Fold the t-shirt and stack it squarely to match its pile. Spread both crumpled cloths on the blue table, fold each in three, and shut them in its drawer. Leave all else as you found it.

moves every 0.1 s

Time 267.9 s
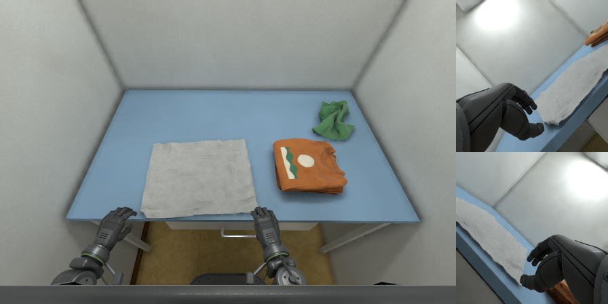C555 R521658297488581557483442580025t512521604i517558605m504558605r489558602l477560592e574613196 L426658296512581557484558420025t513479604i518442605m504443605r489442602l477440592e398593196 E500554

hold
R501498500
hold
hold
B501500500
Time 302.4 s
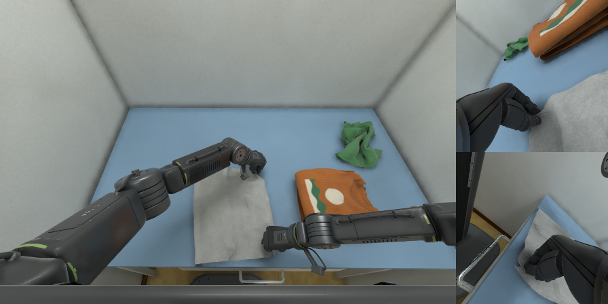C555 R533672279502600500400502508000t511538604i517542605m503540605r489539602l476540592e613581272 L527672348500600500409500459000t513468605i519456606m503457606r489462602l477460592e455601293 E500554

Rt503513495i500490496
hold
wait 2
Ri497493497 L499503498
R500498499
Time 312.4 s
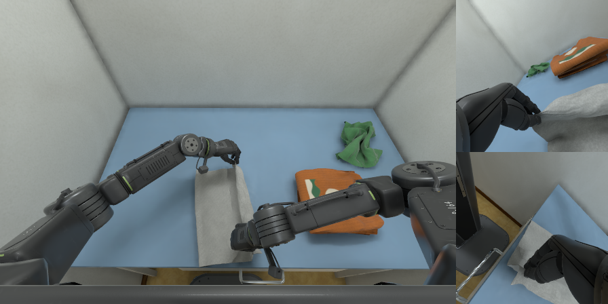C555 R515654276535594500406534508000t510533605i516541605m503538605r489538602l476540592e591588289 L506653347535594500415532459000t513467605i519456606m503456606r489462602l477460592e422605283 E500554

R474504497500500490500e451500528 L470505497500500490500
R474506498500500490500e448496527 L469508497500500490500
R474507499501500490500e447494525 L469509497500500490500
R475509499500500490500e447491522 L470510497500500490500
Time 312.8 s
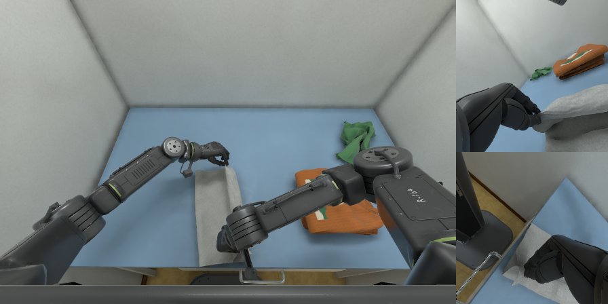C555 R506655275546589500412546508000t510533605i516541605m503538605r489538602l476540592e575588298 L496655346546589500419542459000t513467605i519456606m503456606r489462602l477460592e419608277 E500554

R476510498500500490500e448491518 L471511497500500490500
R477511499500500491500e451494512 L473512497500500490500
R479513499500500491500e454495508 L475514497500500490500
R482514499501500492500e458496505 L479515497500500491500
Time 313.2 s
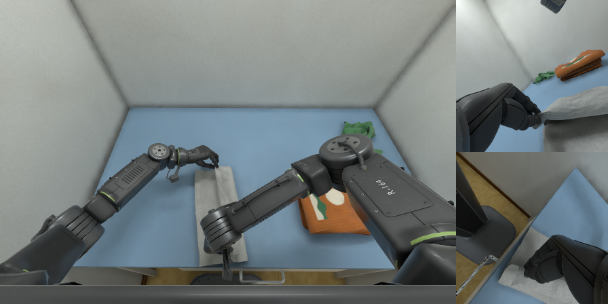C555 R499659275556583500417556508000t510533605i516541605m503538605r489538602l476540592e559586303 L487658345556583500424551459000t513467605i519457606m503456606r489462602l477460592e419611273 E500554

R485514499501500493500e464498502 L483516498500500493500
R487514499501500494500 L486515498500500494500
R490512499500500495500 L489514498500500495500
R492510499500500496500 L492511498
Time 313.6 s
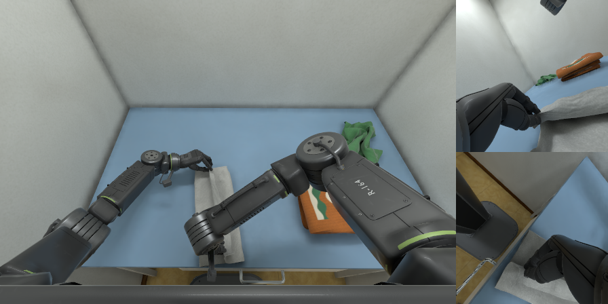C555 R495663275562578500422562509000t510533605i516541605m503538605r489538602l476540592e549586303 L482663345563578500429557459000t513467605i519457606m503456606r489462602l477460592e422612273 E500554

R495508499 L495508498500500497500
R497505499 L497505499
L499502499
R500500499500500500500
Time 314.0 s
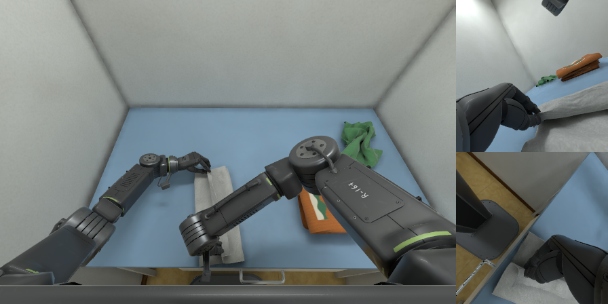C555 R493666275564577500423564508000t510533605i516541605m503538605r489538602l476540592e546588302 L480666345565576500431559459000t513467605i519457606m503456606r489462602l477460592e424613273 E500554

hold
hold
R501500499
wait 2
R502500499 L502499499
R503500499
hold
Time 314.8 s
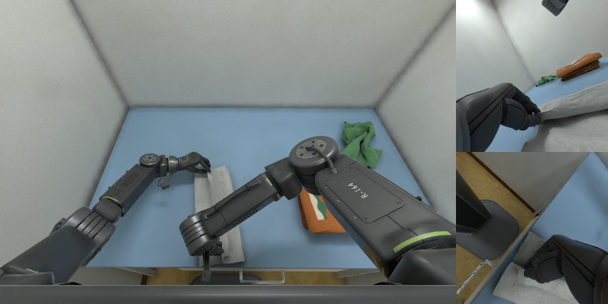C555 R494666275564577500423564508000t510533605i516541605m503538605r489538602l476540592e546588302 L480666345565576500430559459000t513467605i519457606m503456606r489462602l477460592e424613273 E500554

hold
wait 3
Rt503514495i500494498m500499499r500502500l500502500 Lt501486495i498508497m500503498r500499500l500499500
Rt503504498i501503500m500507501r500507500l499507501 Lt500496497i498500499m500497499r499491501l499493501
Rt502492499i501512501m500513501r499514501l499515501 Lt500507499i499489501m500490500r499487500l499486501
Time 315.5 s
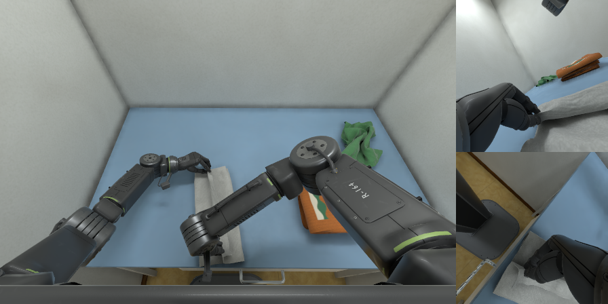C555 R494666275564577500423564508000t510533605i517542605m503540605r489540602l476542592e547588302 L481666345565576500430559459000t513467605i519456606m503455606r489460603l476458592e424613273 E500554

Rt502488500i501513500m500515501r500518500l500519500 Lt500511499i499487500m500490499r500486500l500481501
Rt501487500i500514500m501510499r500513500l501513499 Lt500513500i499485500m500489500r501492499l501488500
Ri500509499m500508499r501507499 Lt500507501i500494499m500494500r501493500l501494499
Rt500497500r501503500l501502499 Li500499499m500498500
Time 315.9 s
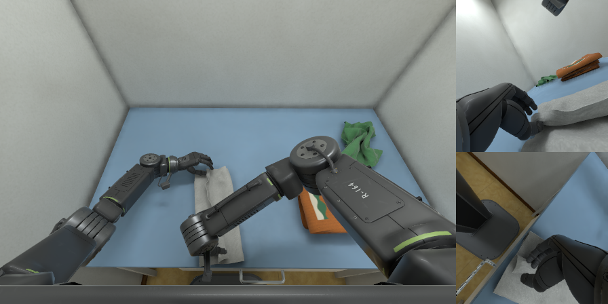C555 R494666275564577500423564508021t513522604i517556606m503554605r489556602l476559592e547588302 L481666345565576500430559459023t513478604i517442606m503443605r489446602l477442592e424613273 E500554

hold
Rr500501500
hold
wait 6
R497500499 L498500498
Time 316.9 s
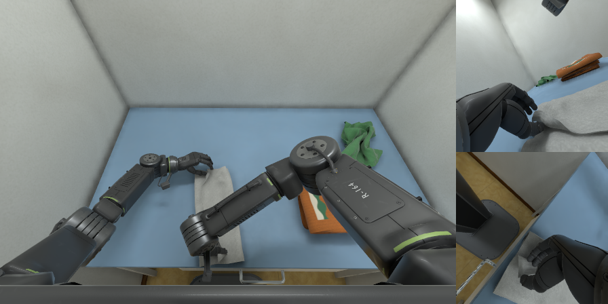C555 R494666275564577500423564508024t512521604i517558605m503557605r490558602l477560592e547588302 L481666345565576500430559459023t513478605i518443605m503443605r490443603l476442592e424613273 E500554

R494501499500500501500 L495500498500500501500
R489501498500500502500 L490501497500500502500
R485502498500500503500e495508495 L487501497
R480502497500500505500e496515491 L484502497500500503500
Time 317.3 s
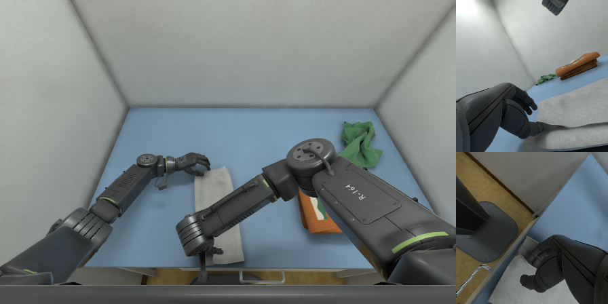C555 R490666275563578500422562508024t512521604i517558605m503557605r490558602l477560592e545589301 L477666344563577500430558459023t513478605i518443605m503443605r490443603l476442592e423612273 E500554

R477502497500500506500e498520487 L481502497
R477501496501500506500e499522485 L480501498500500503500
R479500496501500506500e500521485 L481500498501500503500
R483500496501500506500e501516489 L484499499501500504500
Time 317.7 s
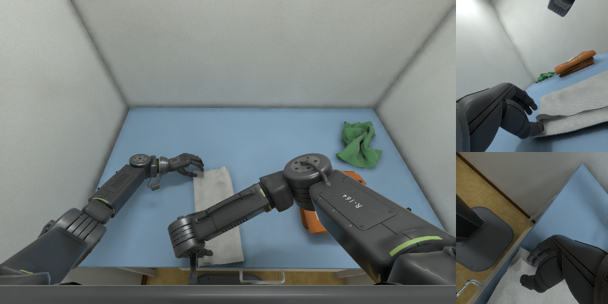C555 R482667274557582500418557508024t512521604i517558605m503557605r490558602l477560591e544595297 L471667344561579500428556459023t513478605i518443605m503443605r490443603l476442592e420611272 E500554

R487499496500500507500 L486499499500499505500
R492497496501501510500 L489497499499497508500
R495494496501502514500 L490494500497495511500
R497489495501503516500 L492488501497494514500
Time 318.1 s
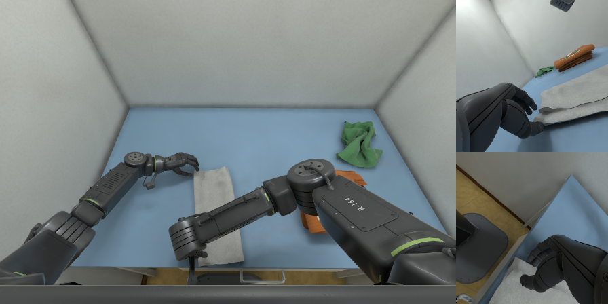C555 R479666273548588500413547510024t512521604i517558605m503557605r490558602l477560592e546598295 L467666344553585501424548456023t513478605i518443605m503443605r490443603l476442592e415610270 E500554

R498484495501504517500 L493482502496493516500e469482496
R499479495501504517500 L495477502497492516500e467477500
R500475495501504517500 L496474503497492516500e469474504
R501475496501503516500e528503496 L498474503497493514500
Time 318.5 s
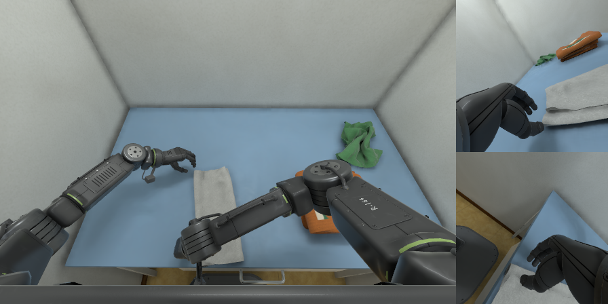C555 R478660271530595499406530514024t512521604i517558605m503557605r490558602l477560591e555598295 L464660345537593501421532448023t513478605i518443605m503443605r490443603l476442592e405604269 E500554

R501477496501503514500e525504495 L499475503497494512500
R502481497501502511500e519504495 L500479503498495509500
R501485497501502508500 L501484502499496507500
hold
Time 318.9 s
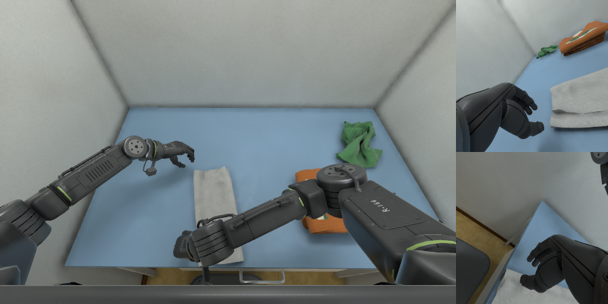C555 R477654271518598500403518517024t512521604i517558605m503557605r490558602l477560591e561599294 L463654347527596501421523443023t513478605i518443605m503443605r490443603l476442592e399597271 E500554

L501494500
R501498499
hold
hold
hold
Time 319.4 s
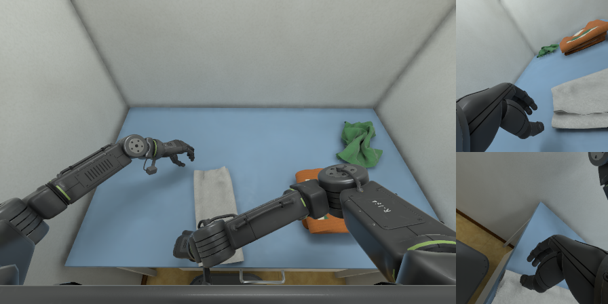C555 R477653271518598500403517517024t512521604i517558605m503557605r490558602l477560591e562599294 L463653347526597501421522442023t513478605i518443605m503443605r490443603l476442592e399597272 E500554

B497500500
B490499500
B478498500
L501498496500500501500 B466496500
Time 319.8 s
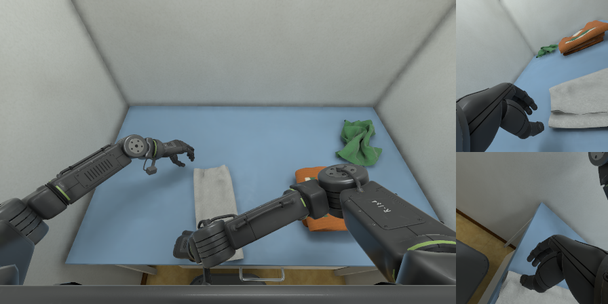C555 R477653270518598499403518517024t512521604i517558605m503557605r490558602l477560591e563599292 L463653346526596500421522442023t513478605i518443605m503443605r490443603l476442592e399596269 E500554

B455495500
B446494501
L502498498500500500500 B439494501
L501499500 B434494501
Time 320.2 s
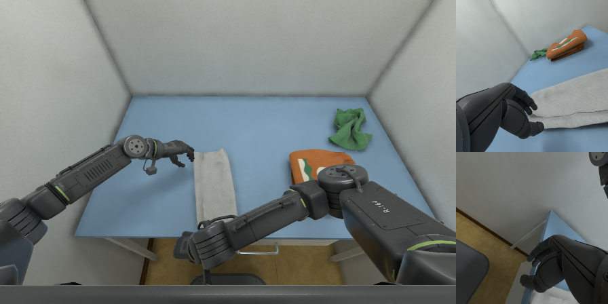C555 R477653270518598500403517517024t512521604i517558605m503557605r490558602l477560592e562599290 L463653346525597500421521442023t513478605i518443605m503443605r490443603l476442592e399596268 E500554

B432493500
B431493500
B432493500
B435493501
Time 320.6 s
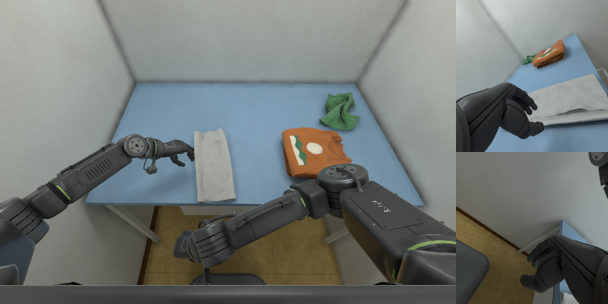C555 R477653271518598500403517517024t512521604i517558605m503557605r490558602l477560592e562599294 L463653347526597500421521442023t513478605i518443605m503443605r490443603l476442592e399596272 E500554

B441494501
B449495500
B459496500
B469497500
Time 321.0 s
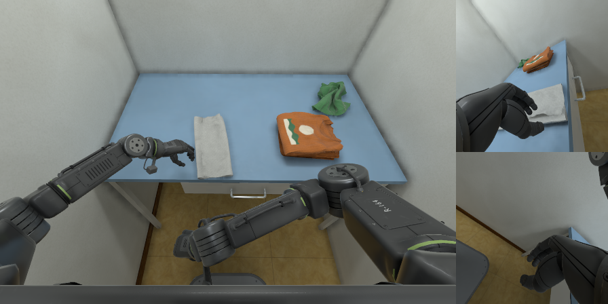C554 R477653272518598500403517517024t512521604i517558605m503557605r490558602l477560592e562599293 L463653348526597501421521442023t513478605i518443605m503443605r490443603l476442592e399597272 E500555

B481498500
hold
hold
hold
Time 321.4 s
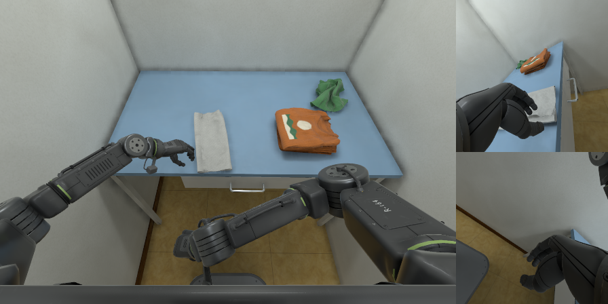C555 R477653271518598500403517517024t512521604i517558605m503557605r490558602l477560592e562599295 L463653347526597500421521442023t513478605i518443605m503443605r490443603l476442592e399597273 E500555

hold
hold
L501498496
hold
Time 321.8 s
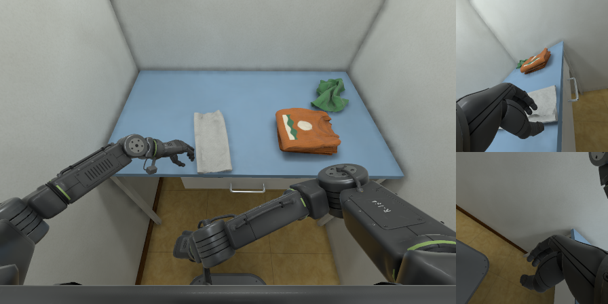C555 R477653271518598500403518517024t512521604i517558605m503557605r490558602l477560591e562599294 L463653347526597500421521442023t513478605i518443605m503443605r490443603l476442592e399596272 E500554

hold
hold
hold
hold
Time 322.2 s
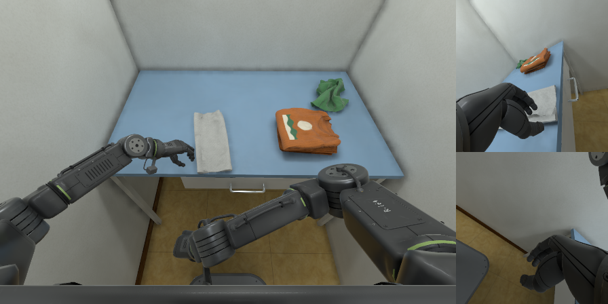C555 R477653271518598500403518517024t512521604i517558605m503557605r490558602l477560591e562599294 L463653347526597500421521442023t513478605i518443605m503443605r490443603l476442592e399596272 E500554

Rt500499500i500501500m500502500r500501500l500501500
R504500501501501501500t500496500i500504500m500505500r500504500l500504500
R507500504501503502500
R511500507502505503500
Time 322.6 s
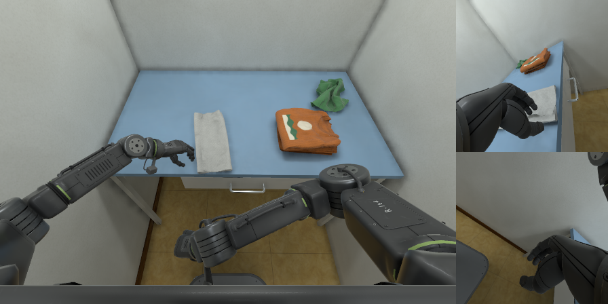C555 R478653271517599500403517518030t512518604i517561605m503561605r490561602l477563592e564599294 L463653347526597500421521442023t513478605i518443605m503443605r490443603l476442592e399596272 E500554

R513500509503507504500
R517501511504509505500
R519502513504510505500
R522503515505512506500
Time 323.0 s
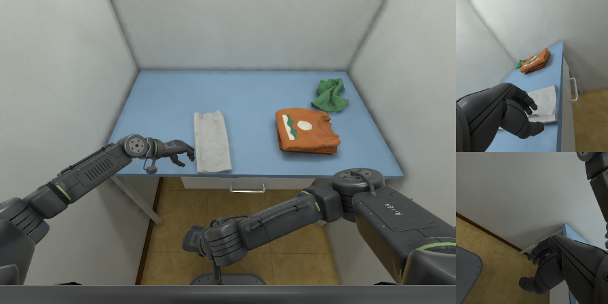C555 R482653275512599502404511527032t512517604i517562605m503562605r490562602l477563592e571600291 L463653347526597500421521442023t513478605i518443605m503443605r490443603l476442592e399596272 E500554

R524504517505514507500
R527506520506516508500
R529507522507517509500
R530507524508518510500
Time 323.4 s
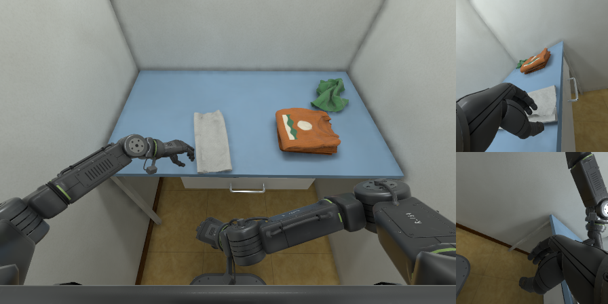C555 R490655281505600507410501543032t512517604i517562605m503562605r490562602l477563592e582601285 L463653347526597500421521442023t513478605i518443605m503443605r490443603l476442592e399597272 E500554

R530508524508519510500e536501473
R529509524508519510500
R527510524508519510500
R525511524508519510500
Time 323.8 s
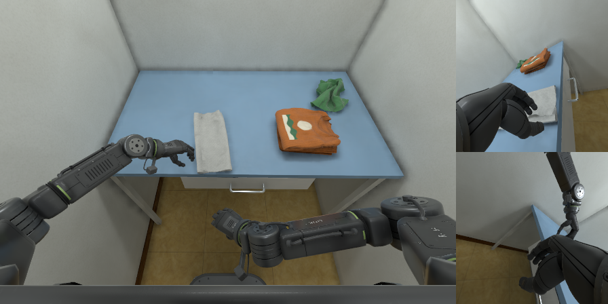C555 R499658290496599515421487561032t512517604i517562605m503562605r490562602l477563592e593602276 L463653347526597500421521442023t513478605i518443605m503443605r490443603l476442592e399597272 E500554

R524511524508520510500
R523511524508520511500
R522512524508519510500
R520512523508519510500
